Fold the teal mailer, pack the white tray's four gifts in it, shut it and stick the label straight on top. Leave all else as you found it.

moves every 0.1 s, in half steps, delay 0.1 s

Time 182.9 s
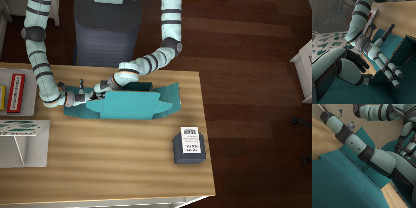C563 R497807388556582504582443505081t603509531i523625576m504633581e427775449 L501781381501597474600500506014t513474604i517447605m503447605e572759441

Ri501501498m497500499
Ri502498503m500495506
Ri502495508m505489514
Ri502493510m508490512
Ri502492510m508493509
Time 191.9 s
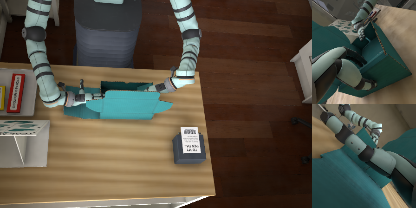C563 R497807388556583504582444505081t603509531i525620581m511627588e427775449 L553794393481597487594522528045t513489605i518433605m504429605e601773471

Ri502501499m487499501 L501518493497526482500t500493499i500504500m500503500
Ri491497507m486508492 L501518493496524483500t499493499i500505500m500503500
Ri486497507m486512487 L501516496494518485500t499493499i500506499m500503500
Ri486494509m486512484 L504514498497510487500t500492499i500506499m500504500
Ri487488513m488507488 L504510498499504492500t500491499i500506499m500504500
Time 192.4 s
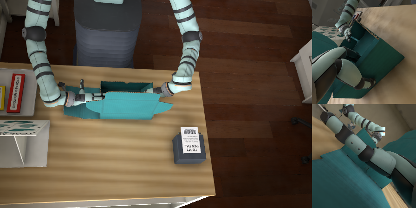C563 R497807388556583504582444505081t603509531i523625576m502629585e427775449 L554798392493599486599508507035t513484604i518438605m504434605e600769465

Ri494489512m495502497 L504506501t500491498i500506499m500504499
Ri504495506m506494510 L504502501500500503500t500490498i500507499m500504499
Ri513503497m514490516 L506500499501500508500t501490498i500507499m500504499
Ri513505495m514488516 L507498501498500512500t501490498i499507499m500503500
Ri514504494m514486514 L506496502499498514500t501490498i499507499m500503500
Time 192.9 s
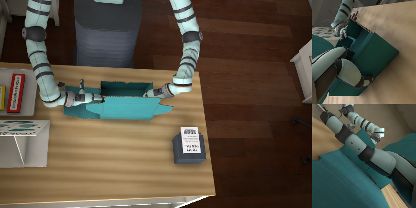C563 R497807388557582504582443505081t603509531i515619583m501633581e427775449 L556800391494599486600507505021t513476603i518445604m504440604e600769465

Ri514503494m507492508 L504496501499498517500t501490498i499508498m500504500
Ri514503493m498504496 L506496499499500517500t501489497i500508497m500504499
Ri510503493m486507494 L504496501499500514500t501488496i500508497m500504499
Ri504502496m486506493 L502498501499500507500t501488496i500508498m500504499
Ri494498505m486505493 L499498502t501488496
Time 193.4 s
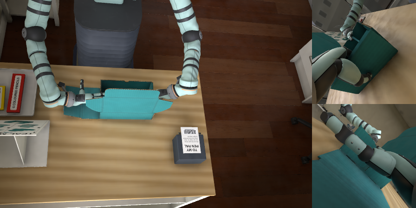C563 R497807388556582504582443505081t603509531i531628570m511629586e427775449 L557800391479597484597522505008t513469602i517451603m504446603e600771467

R497508503i486492513m486504492 Lt501488496i500509497m500503500
Ri486490515m486504492 Lt502485495i500511496m500504500
Ri487488513m491504492 Lt502484494i499512495m500504499
Ri495487513m500502496 Lt502482493i499513495m500504499
Ri505488511m510498504 Lt502481492i499515494m500505498
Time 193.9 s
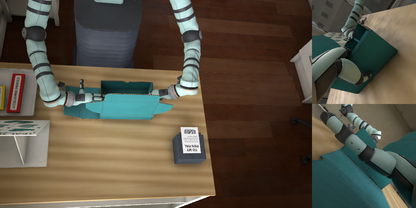C563 R497807388556583504582444506081t603509531i514621581m494636574e427775449 L558800391479596484597522505004t513468602i518451604m504450603e600771467

Ri512493507m515494511 Lt502480491
Ri513501500m514491512 Lt502478490i498516493m500506498
Ri513507494m512491511 Li498517492
Ri514509490m504494507 Lt503477489i500518492m500507497
Ri513508486m493500500 Lt505476488i503519491
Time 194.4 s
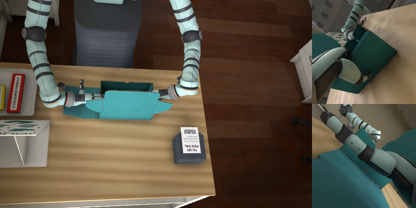C563 R497807388556582504582443505081t603509531i522618584m513629585e427775449 L557800391479596484597522505004t511468603i514452604m503450604e600771468

Ri508504491m486504496 L499496502500500503500
Ri501503494m486505493 L500496503500500510500t504474486m501508496
Ri494502498m486505492 L502494501500500516500
Ri488499502m486504492 L503496500499500517500
Ri487496507m487503493 L504496501499500517500
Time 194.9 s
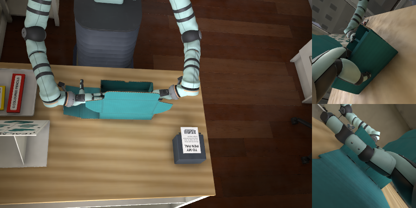C563 R497807388556582504582443505081t603509531i527628571m503634579e427775449 L557800391473595485596528505004t512468603i516452604m504451604e600771468

Ri490489513m494500499 L503496503500500516500
Ri497488514m505495508 L500496503498502512500t505471485
Ri507488514m514489516 L500496503499502504500
Ri512491510m514488516 L499496502500502500500
Ri512493508m514486514
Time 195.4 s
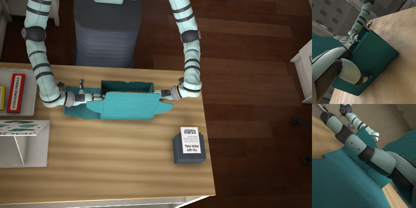C563 R497807388556583504582444505081t603509531i517618584m503630583e427775449 L558800391469594484594533506004t511470603i516454603m504452603e600772469

Ri512496504m510488511
Ri512498501m503493507
Ri509502497m493502500
Ri503505494m486509492
Ri495506493m486510488
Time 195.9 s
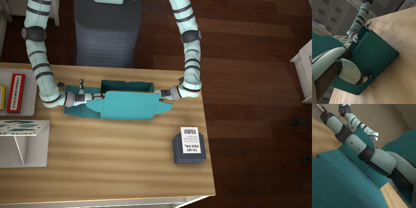C563 R497806388557582504582443505081t603509531i529619583m513624591e427775449 L558800391469594484594532506004t511470603i516454604m504452603e600772468

Ri489503497m486505493
Ri487501498m486504492 L497496503
Ri490499500m488503492
Ri497497503m495501497
Ri506494509m506498504 Lt506471485i501516492m500507496
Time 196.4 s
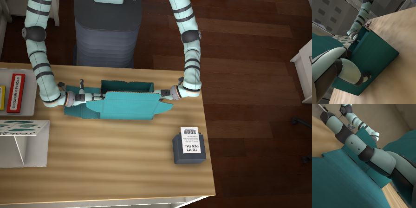C563 R497807388556583504582444506081t603509531i514625574m495636574e427775449 L558800392469594484594532506004t511470603i516454604m504452603e600772469

Ri512489513m515495508
Ri511487514m514492511 L497496503500502497500
Ri511488512m514492509 L496496502501502483500
Ri511491507m509497503 L493498502500500474500
Ri510496502m500504495 L493502502500500472500e497494487
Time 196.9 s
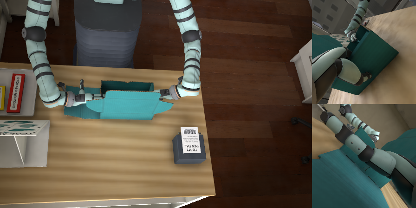C563 R497807388557582504582443505081t603509531i523616586m511629586e427775449 L558800392476596485597525505004t512469603i515453604m504452603e600771468

Ri505502496m486506493 L493504499501500470500
Ri498508491m486505493 L493508499503500468500
Ri492510487m485504492 L494510501503500468500
Ri488509488m485503492 L494510501503500468500
Ri487503496m487502494 L494510501501500470500
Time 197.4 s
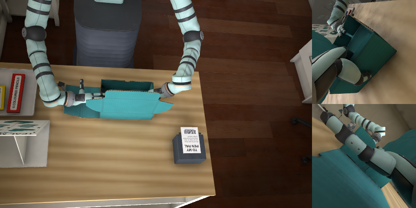C563 R497807388556583504582444505081t603509531i525623578m503635578e427775449 L557800392504599486600497506003t512469603i515454603m504453602e601768464

Ri491496506m493500499 L494510501503500471500
Ri499494509m503497506 L496510502503500474500t505470484i501514494m500505498
Ri510489515m513492513 L497510500502502478500
Ri512487515m514488517 L499510502501500486500
Ri511488513m514486515 Lt504470484i499512495m500504498
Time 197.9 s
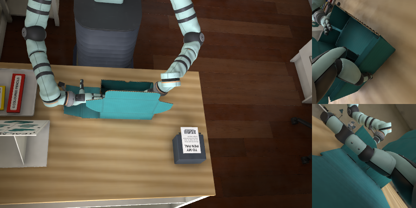C563 R497807388556583503582444506081t603509531i516623579m500635578e427775449 L557800391528595487596472505004t513471604i518455603m504454601e600764458

Ri512492507m510485513 L497510503502500494500
Ri512497501m502490508
Ri510503494m492498502 Lt503471486
Ri503504493m486508493 L499506504t501485495i498506498m500502499
Ri495507491m486510490 L499504504t500501500i499500500m500499500
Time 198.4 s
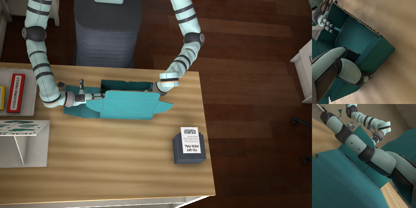C563 R497807388557582505582443504081t603509531i530618583m512621593e427775448 L557800391529595487596471505004t514471603i520454604m504454601e600764458

Ri488505494m486508490 L497500503i500499500
Ri487501499m486503494 L499498502t500501500i501499500m500498500
Ri486496506m492499501 Lt500501500i501498500m500497501
Ri493496506m501495507 L499498502t500502500i501498500m500496501
Ri502495507m512494509 Lt500508500i500491500m500491502
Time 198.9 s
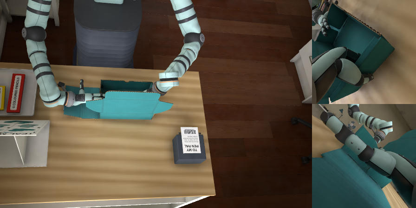C563 R497807388556583503582444506081t603509531i513624577m494634578e427775449 L557800392531594487595470505011t513474604i521451604m503451602e600763458

Ri512490512m514491512 Lt499509500i498489500m500492502
Ri512495507m514491510 L500498500t499508500i498489500m500494502
Ri513502498m512490509 Lt499505501i497493501m500497502
Ri514504494m505494505 L502498501t500500501i498499501m500498502
Ri513503494m495499501 L504500501t501492499i499502500m500500501
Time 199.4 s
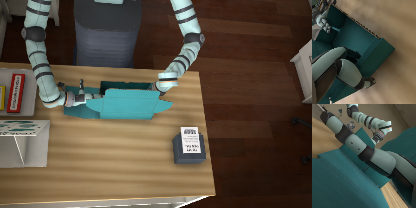C563 R497807388556582504582443505081t603509531i524621582m514624591e427775449 L556800391531594488595469505033t512484604i518437605m503441605e600763458

Ri508503493m486506495 Lt501490499i500504500m500502500
Ri502504493m486510489 Lm500503499
Ri494504493m486509488 Lt500496500i500503500m500504499
Ri488503496m486504492 Li500503499m500503499
Ri487499501m490503492 Lt499497499i500503499
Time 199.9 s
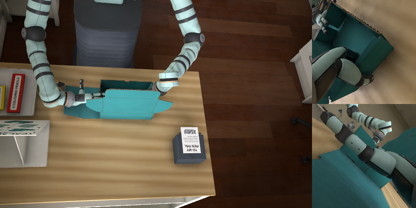C563 R497807388556582504582443505081t603509531i527627571m501633580e427775449 L557800392531594488595469505021t513475604i518440605m503442605e600763458

Ri488495506m499501498 Li500503500
Ri495489514m509498505 L500498500499500507500t500499500i500501500
Ri505488515m515495509 L503494500498500522500t500501501i500499500
Ri512488513m514491513 L506492502497500532500t500502501i500499500m500501500
Ri512489511m514488514 L507488501499500533500t500507501m500498501e502518523
